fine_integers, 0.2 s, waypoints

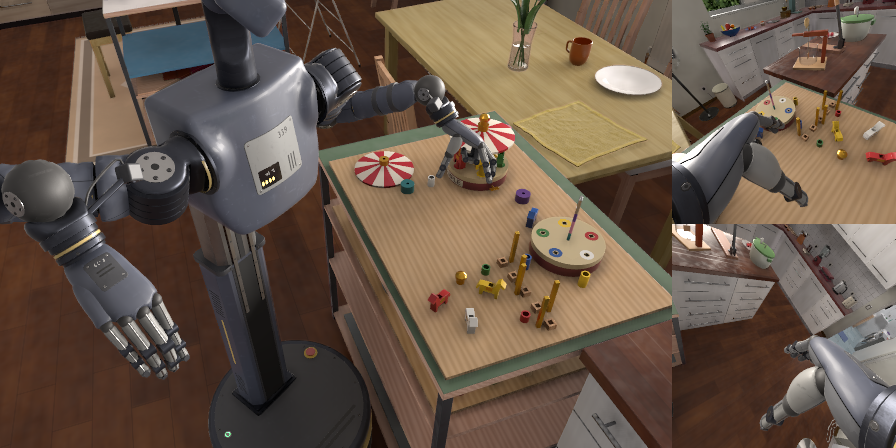R 304 -408 1329, 0 0 -100, 100 0 0, 96, tips 15 -12 123, 21 106 124, 4 106 125, -13 107 122, -28 104 102. L 304 428 1073, 21 -40 -89, -88 -47 1, 96, tips 15 12 123, 23 -106 124, 6 -106 125, -10 -40 66, -21 -39 60. Base. Camera 796 -569 1903, -51 54 -67, 76 65 -5
30411,-40827,132886,-22212,-22213,3,9600,1493,-1203,12306,2112,10564,12424,394,10632,12533,-1255,10667,12163,-2816,10435,10223,30438,42782,107334,24322,-14601,5786,9600,1507,1229,12299,2328,-10552,12430,590,-10615,12531,-977,-4002,6611,-2101,-3902,5960,0,0,0

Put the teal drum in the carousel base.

30420,-40858,132893,-22213,-22213,0,9600,1492,-1200,12307,2112,10562,12425,393,10631,12533,-1256,10666,12164,-2816,10434,10224,29894,43380,107419,24515,-14761,5530,9600,1499,1195,12310,2262,-10564,12424,545,-10617,12530,-982,-4008,6606,-2144,-3878,6033,-16,0,4
